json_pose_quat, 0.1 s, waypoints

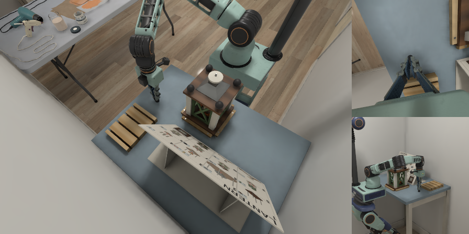R 414 -189 43, 0 0 -100, -1 100 0, 5. Base. Camera 692 203 698, -33 -33 -88, -63 78 -6
{"arm": {"position": [0.414, -0.189, 0.043], "rotation": [0.001, -0.005, 1.000, 0.002], "gripper": 0.005}, "base": [0.000, 0.000, 0.000]}

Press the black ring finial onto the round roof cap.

{"arm": {"position": [0.414, -0.189, 0.044], "gripper": 0.000}}
